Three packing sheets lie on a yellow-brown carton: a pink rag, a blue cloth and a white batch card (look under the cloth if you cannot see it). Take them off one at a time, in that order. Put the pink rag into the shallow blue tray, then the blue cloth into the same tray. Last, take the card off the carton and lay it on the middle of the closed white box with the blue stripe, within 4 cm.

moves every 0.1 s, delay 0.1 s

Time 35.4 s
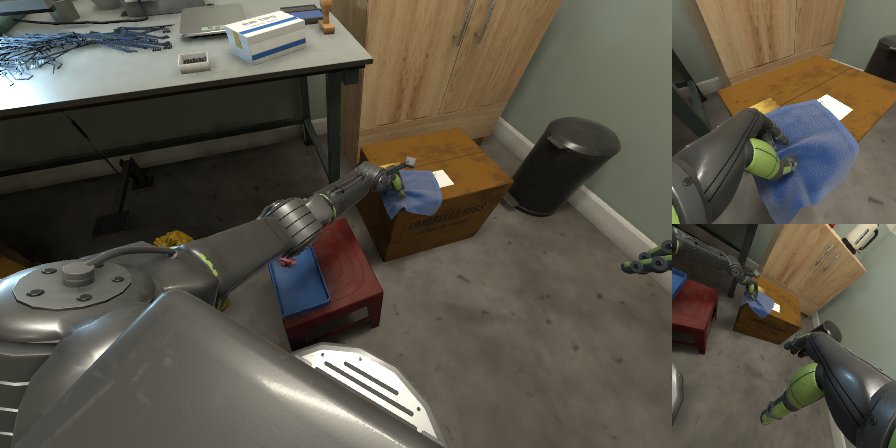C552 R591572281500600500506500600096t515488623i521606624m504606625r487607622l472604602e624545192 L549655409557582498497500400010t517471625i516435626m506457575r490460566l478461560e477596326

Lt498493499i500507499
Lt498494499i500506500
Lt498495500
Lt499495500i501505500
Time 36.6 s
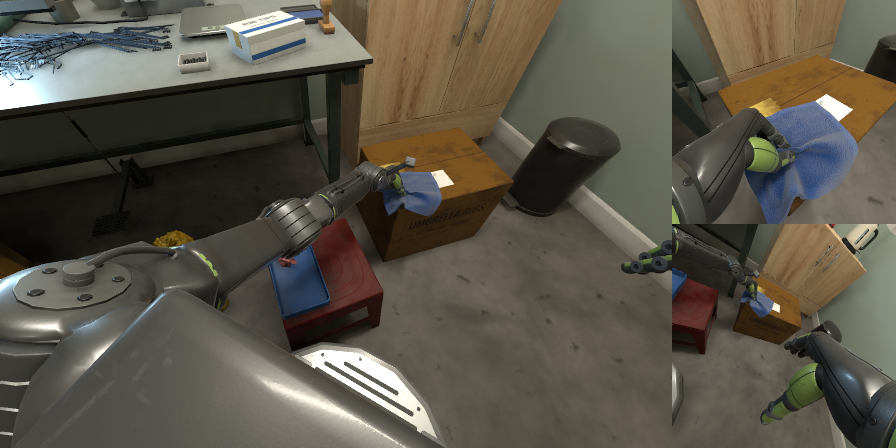C552 R591572281500600500506500600096t515488623i521606624m504606625r487607622l472604602e624545192 L549654408557582498497500400000t517462626i516447626m506457572r490460563l479461557e476596326

L498504499m500500497r500500497l500500498
Lm500500497r500500497l500500498
Lm500500497l500500498
L500500500500500500500m500500497r500499498l500499498
L499497500m500500497r500499498l500499498
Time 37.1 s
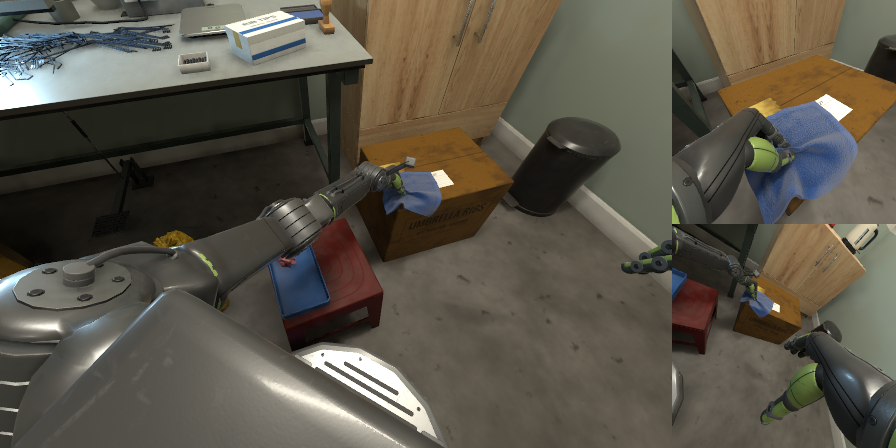C552 R591572281500600500506500600096t515488623i521606624m504606625r487607622l472604602e624545192 L549654408557582498497500400000t516461625i516446626m506457567r490460559l479461554e477596326

L498494499m500499498
L497486498499500501500m500499498r500499499l500499499
L497476497l500499499
L496468496m500499499r499499499
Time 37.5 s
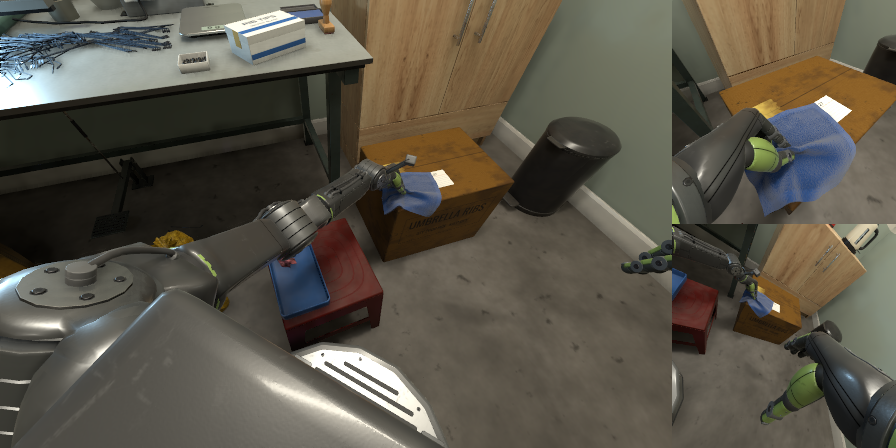C552 R591572281500600500506500600096t515488623i521606624m504606625r487607622l472604602e624545192 L548652408556583498497500400000t516461625i516446626m506456564r490459557l479460552e474597325

L495464494r499499499l500499499
L495460492r499498499
L494458490500501500500
L495462491
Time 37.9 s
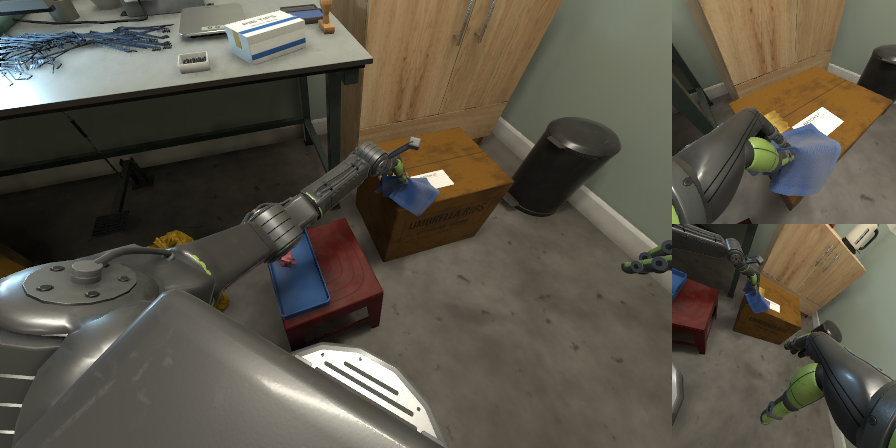C552 R591572281500600500506500600096t515488623i521606624m504606625r487607622l472604602e624545191 L547637405556583498497500400000t516461625i516446626m506455563r490458556l478458551e466600325

L495472494
L497484496
L499493499
L500498500
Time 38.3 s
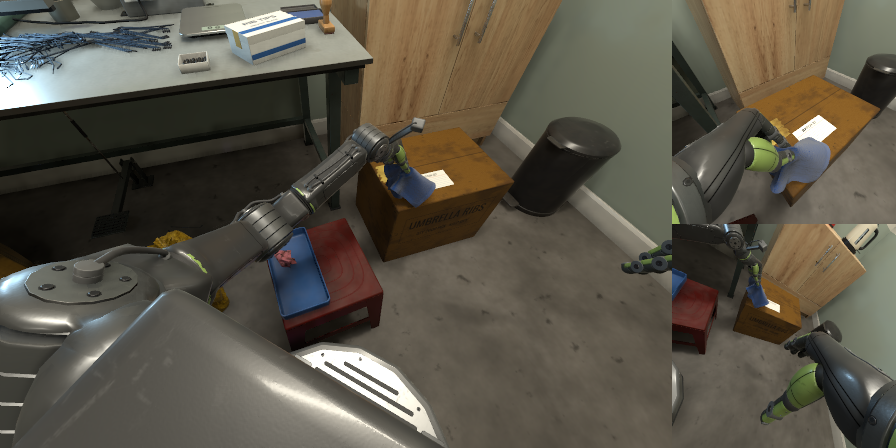C552 R591572281500600500506500600096t515488623i521606624m504606625r487607622l472604602e624545192 L545625402556583498496500400000t516461625i516446626m506455563r490457556l478458551e463600326

hold
hold
hold
L493499495501504501500
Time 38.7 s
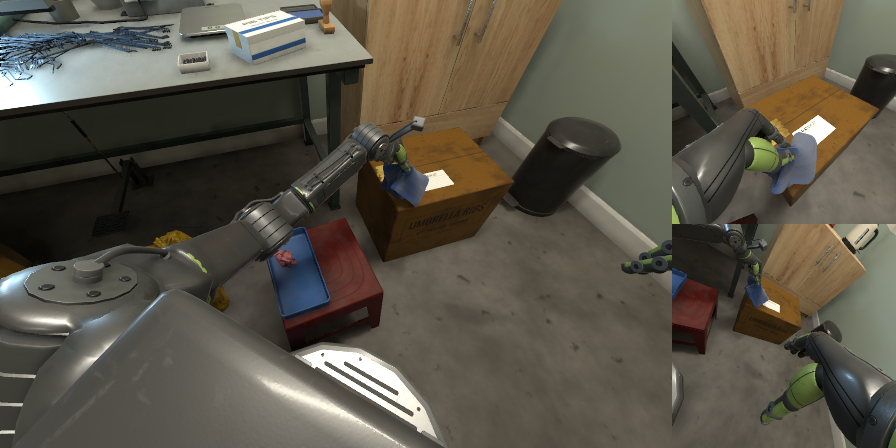C552 R591572281500600500506500600096t515488623i521606624m504606625r487607622l472604602e624545191 L545624402556583497496500400000t516461625i516446626m506455563r490457556l478458551e463600326

L486499490503508502500e478503501
L478499485504512503500
L474498482505516504500
L472499480505518504500
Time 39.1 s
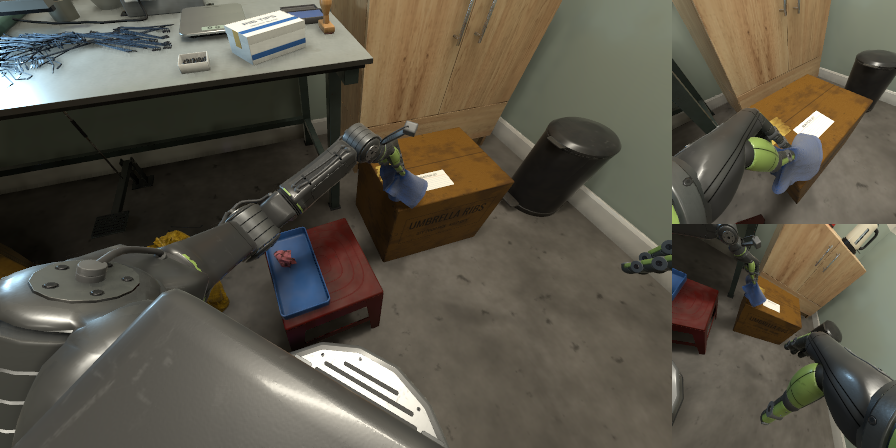C552 R591572281500600500506500600096t515488623i521606624m504606625r487607622l472604602e624545191 L540624398553585495486503401000t516461625i516446626m506455563r490457556l478458551e454601326

L472498480505518504500
L472498480505517504500
L472499480505517504500
L471499480505518504500
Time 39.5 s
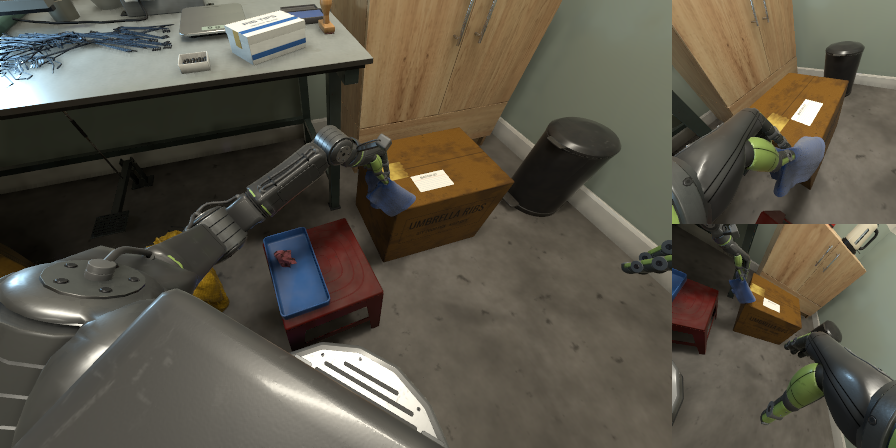C552 R591572281500600500506500600096t515488623i521606624m504606625r487607622l472604602e624545191 L528624389545589490461509408000t517461625i516446626m506455563r490457556l478458551e439601325

L471498480505518504500
L472498480505518504500
L472498480505517504500
L472498480505517504500
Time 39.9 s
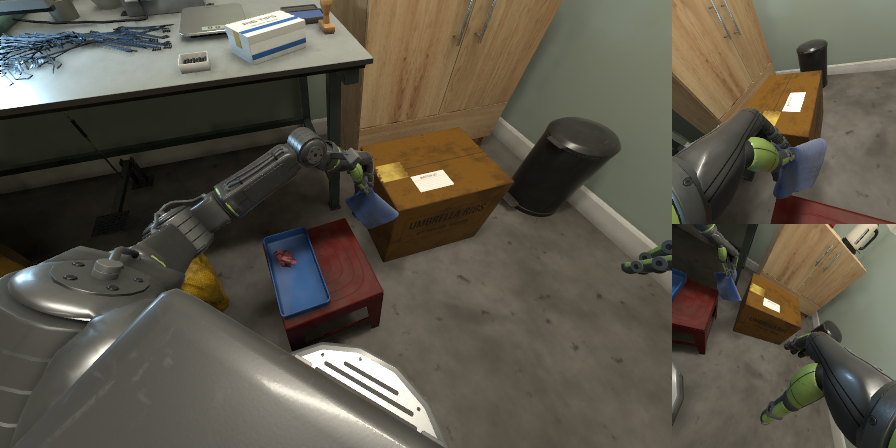C552 R591572281500600500506500600096t515488623i521606624m504606625r487607622l472604602e624545191 L515624380536592486438513423000t517461625i516447626m506455563r490457556l478458551e424598323

L473499479504518504500
L473499480504518504500
L472499480505517504500
L472499479505517505500i509539476
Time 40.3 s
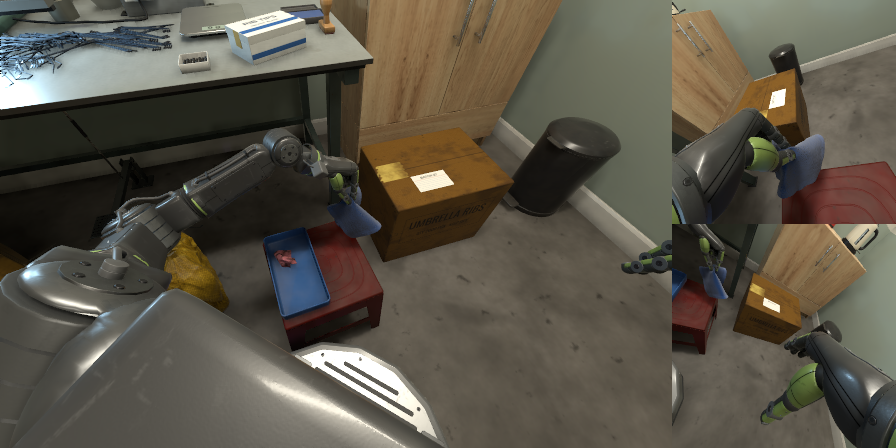C552 R592572281500600500506500600096t515488623i521606624m504606625r487607622l472604602e624545192 L503623371526596486420513442000t518461625i516447626m506455563r490457556l478458551e412593320

L472499479505517505500
L473498480505517504500
L473499480505517504500
L472499479505518505500
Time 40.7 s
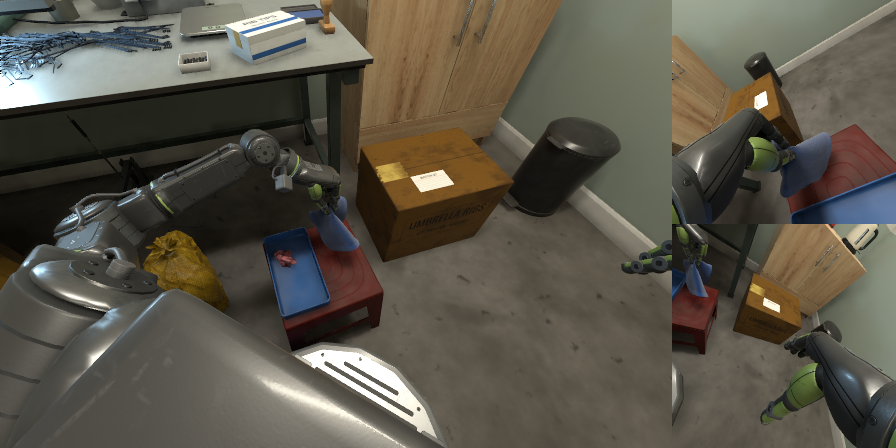C552 R591572281500600500506500600096t515488623i521606624m504606625r487607622l472604602e624545192 L491623362516598489407511465000t518461625i516447626m506455563r490457556l478458551e401586316

L472499479505517505500
L472499479504517504500
L473500479504517504500
L475505481505517505500
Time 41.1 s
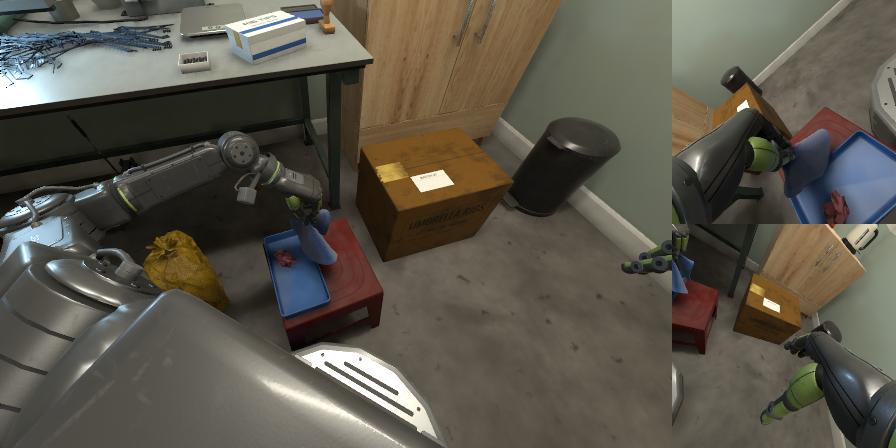C552 R592572281500600500506500600096t515488623i521606624m504606625r487607622l472604602e624545192 L479623353507600494401506491000t519461625i516447626m506455563r490457556l478458551e392577311

L479511484505516504500
L485522488502510503500
L491532493500504501500
L496538497
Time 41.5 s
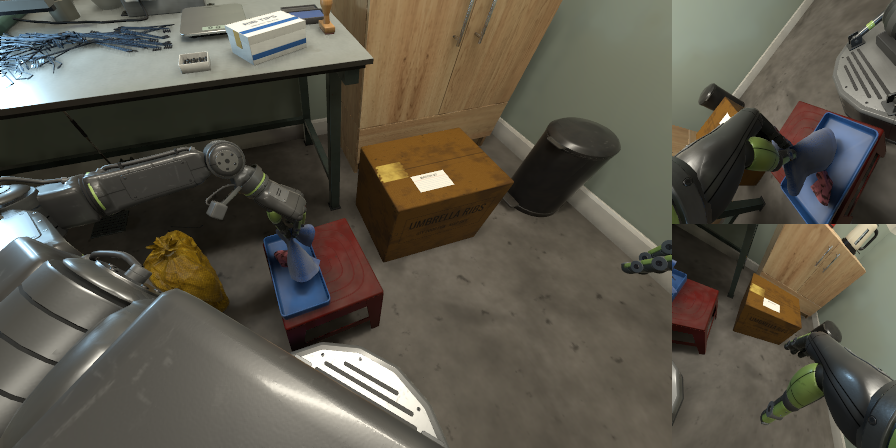C552 R592572281500600500506500600096t515488623i521606624m504606625r487607622l472604602e624545192 L470628346500600500401500512000t520461625i516447626m506455563r490457556l478458551e387570308

L499540499
L501538500
L501535500
L500532500
